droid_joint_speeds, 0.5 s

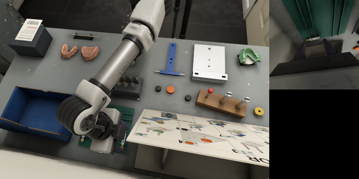R joints 7 91 98 29 97 94 67, 920 -197 44, 6 27 -96, -98 21 0, 59. Torso joints 648. Base. Camera 1018 -112 609, -42 -7 -90, 2 100 -9

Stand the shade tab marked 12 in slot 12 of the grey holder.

[0.02, -0.01, 0.00, -0.04, 0.00, -0.01, 0.02, 0.46, 0.000, 0.000, 0.000, 0.000]
